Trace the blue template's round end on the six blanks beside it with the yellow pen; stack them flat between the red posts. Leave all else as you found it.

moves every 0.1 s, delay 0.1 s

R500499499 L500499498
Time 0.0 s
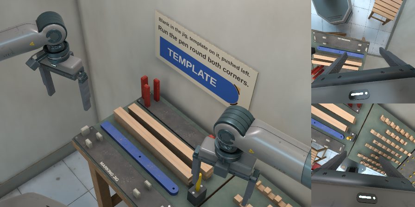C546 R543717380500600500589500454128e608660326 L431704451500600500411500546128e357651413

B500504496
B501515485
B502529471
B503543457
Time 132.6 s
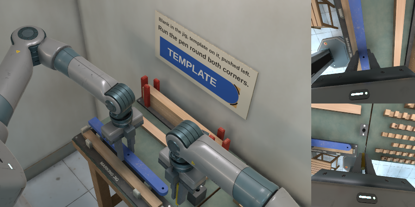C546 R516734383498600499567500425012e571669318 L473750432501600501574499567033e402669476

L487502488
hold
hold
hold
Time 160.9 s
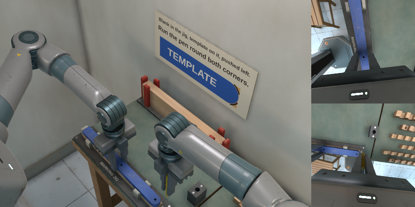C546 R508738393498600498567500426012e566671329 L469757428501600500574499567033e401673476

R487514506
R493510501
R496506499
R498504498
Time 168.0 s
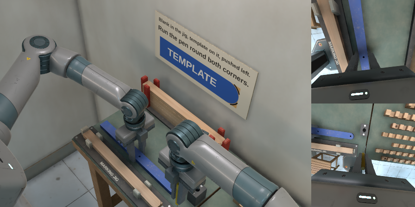C546 R516734383498600498567500426012e571670319 L483764442500600500574500568033e407677475

hold
hold
hold
L500495499
L500488499
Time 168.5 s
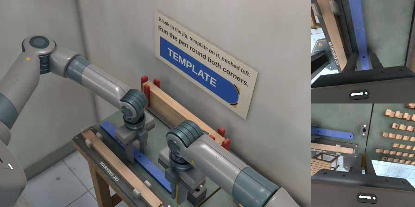C546 R516734383498600498567500426012e571670319 L483764442500600500574500568044e407677475

L496479495
L489470489e493482501
L478471479e490483501
L468480469500501500500e486488502
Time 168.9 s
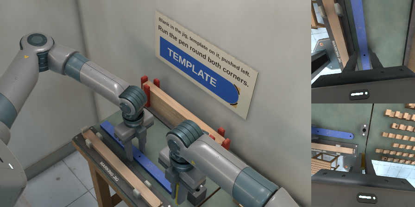C546 R516734383498600498567500426012e571670319 L481759440500600500574500568044e406674475

L464497466e488500502
L469512472e493508501
L480519481
L490521490
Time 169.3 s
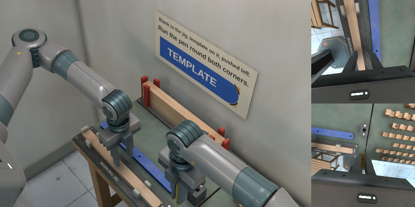C546 R516734383498600498567500426012e571670319 L471755430500600501574499567044e402672476

L496515495
L499508498
hold
hold
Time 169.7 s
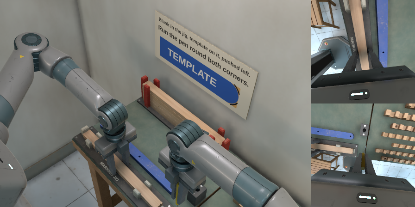C546 R516734383498600498567500426012e571670319 L469762428500600500574500567044e402675476

L499499499500500500460
L499499499500500500460
L499499499500500500468
hold
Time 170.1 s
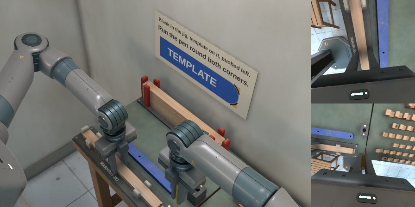C546 R516734383498600498567500426012e571670319 L469762428500600500574500567033e402676476

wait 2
R505497504 L500497499
R511496512 L500494498
R521493523 L500489498
R529492532500500499500 L500484498
R534494537e494495515 L500476499
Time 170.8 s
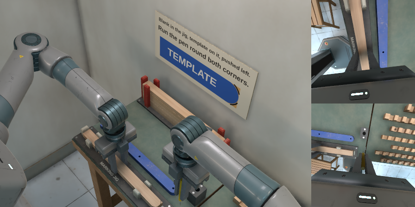C546 R519733387497600498567500426012e570670320 L469761428500600500574500567033e402675476

R534497537e493497517 L500468499
R526504527 L503459502
R516509516 L508455506
R508509506 L521458517
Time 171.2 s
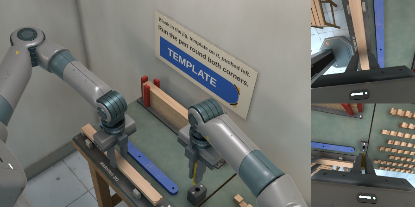C546 R530732400498600497567500426012e568669325 L469751428500600500574500567033e401669476

L534466528e513483496
L544474536e520486495
L548478540
L549480541
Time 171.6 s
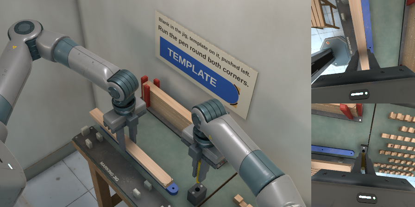C546 R532735402498600498567500426012e568670325 L478739436499600499574501567033e404663475

L549480541
L549483542
L550487542e536498490
L550492543e540500488
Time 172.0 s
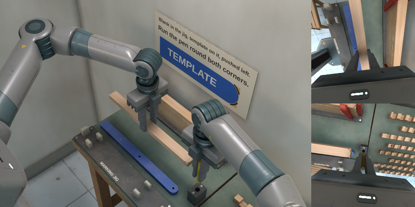C546 R532735402498600498567500426012e568670325 L495732452499600499574501567033e413661473

L550496543e545501485
L548500541
L544502537
L534503528
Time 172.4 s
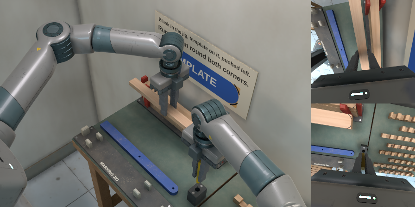C546 R532735402498600498567500426012e568670325 L512730467499600499574502567033e427661469

L523502519
L511501510
L504500504
hold
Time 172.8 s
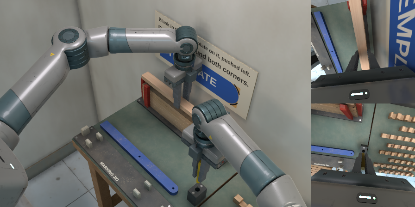C546 R532735402498600498567500426012e568670325 L522731475500600500574501567033e437663465

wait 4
R500499499
hold
hold
R500506499 L499503499
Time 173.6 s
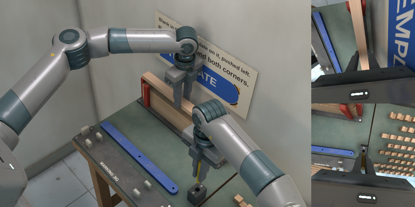C546 R532735402498600498567500426012e568670325 L522732476500600500574500567033e437663465

R500513499 L499509499
R499520498 L499514500
R499521499500500501500 L499516500
R499518499 L499514500
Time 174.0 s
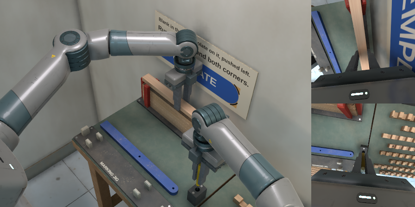C546 R532740402498600498567500426012e568673325 L522735476500600500574500567033e437665465

R500515499 L499511499
R499513499
R500512499 L499501499
R500511499 L499499499500499500500
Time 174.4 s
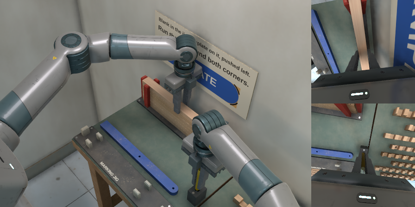C546 R532745402497600498567500426012e568677325 L522739476500600500574500567033e437668465

R499511499
R499507499
R499503499
hold
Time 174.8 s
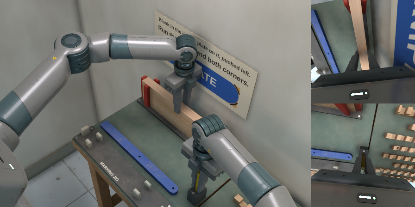C546 R532749402497600498567500426012e568679325 L522739476499600500574500567033e437668465

hold
R499499499500500500528 L499500499500500500512
L499499499
hold
hold
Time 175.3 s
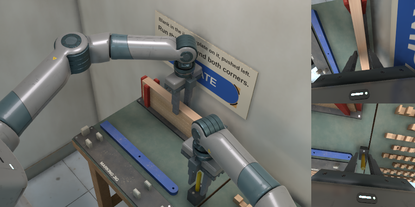C546 R532749402497600498567500426040e568679325 L522739476499600500574500567045e437668465

L499494499
R500498499 L499488499e502494498
R500494499 L498477497e501485497
R500487499 L495465494e498481498
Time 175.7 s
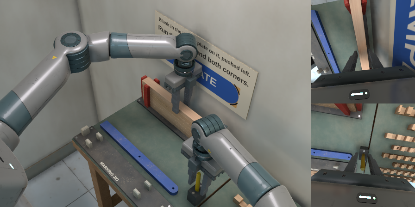C546 R532749402497600498567500426040e568679325 L522737476500600500574500567045e437667465

R499475499 L487460485e490479501
R499462499 L477463473e480480506
R499451499 L468471464
R499442499 L466478462
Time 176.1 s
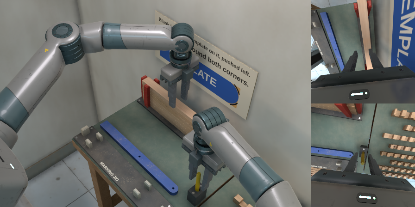C546 R532740402497600498567500426040e568675325 L517725470500600501574500567045e433659466

R503444493 L470484467
R508453483 L478489475
R512466477 L486493484
R511478477
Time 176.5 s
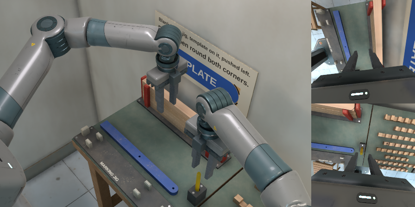C546 R534722399498600498567500426040e568665323 L508720460500600501574499567045e423655469

R508488484
R503495491
hold
hold
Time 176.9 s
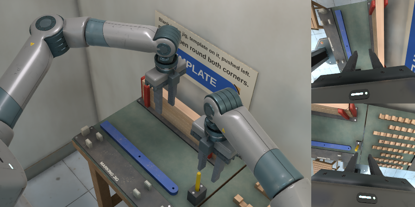C546 R537718394497600498567500426040e570662317 L507719459499600500574500567045e422655469

hold
hold
hold
hold
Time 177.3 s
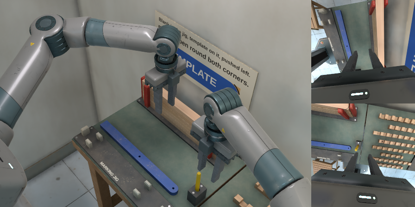C546 R536718394497600498567500426040e570662317 L507719459499600500574500567045e422655469

hold
hold
hold
hold
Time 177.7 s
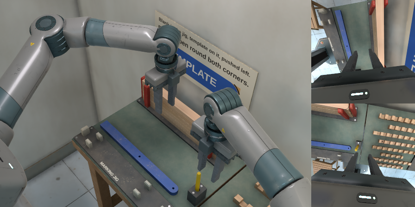C546 R536718394497600498567500426040e570662317 L507719459499600500574500567045e422655469

done
